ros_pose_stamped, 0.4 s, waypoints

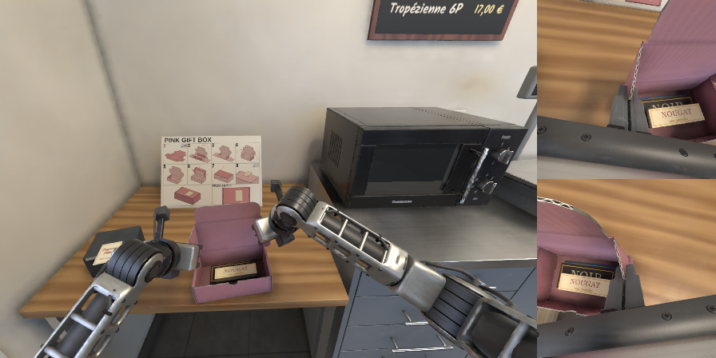R 565 -125 123, 57 13 -81, 26 -97 3, 1. L 575 73 111, 73 -26 -63, -35 -94 -3, 1. Base. Camera 127 -21 522, 87 -21 -45, -23 -97 0
right_pose: {position: {x: 0.5655, y: -0.1251, z: 0.1229}, orientation: {x: -0.943, y: -0.129, z: -0.307, w: 0.026}}
right_gripper: {position: 0.0010}
left_pose: {position: {x: 0.5754, y: 0.0732, z: 0.1108}, orientation: {x: 0.887, y: -0.168, z: 0.426, w: 0.063}}
left_gripper: {position: 0.0009}
base: {forward: 0.0000, left: 0.0000, turn_left: 0.000}

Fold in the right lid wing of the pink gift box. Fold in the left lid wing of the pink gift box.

right_pose: {position: {x: 0.5540, y: -0.1106, z: 0.1091}, orientation: {x: -0.914, y: 0.082, z: -0.397, w: -0.019}}
right_gripper: {position: 0.0002}
left_pose: {position: {x: 0.5647, y: 0.0588, z: 0.0978}, orientation: {x: 0.858, y: 0.028, z: 0.512, w: 0.001}}
left_gripper: {position: 0.0000}
base: {forward: 0.0002, left: 0.0001, turn_left: 0.000}
